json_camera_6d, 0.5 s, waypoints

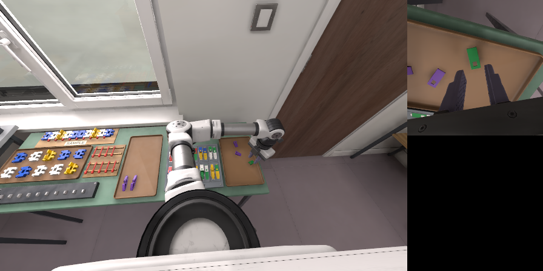R 252 117 740, -9 64 76, 52 68 -51, 28. Base. Camera 719, 0 -61 -79
{"arm": {"position": [0.252, 0.117, 0.740], "rotation": [0.846, -0.353, 0.399, 0.525, 0.684, -0.507], "gripper": 0.028}, "base": [0.000, 0.000, 0.000]}

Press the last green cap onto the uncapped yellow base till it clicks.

{"arm": {"position": [0.251, 0.141, 0.774], "rotation": [0.850, -0.350, 0.393, 0.518, 0.687, -0.509], "gripper": 0.028}, "base": [0.000, 0.000, 0.000]}
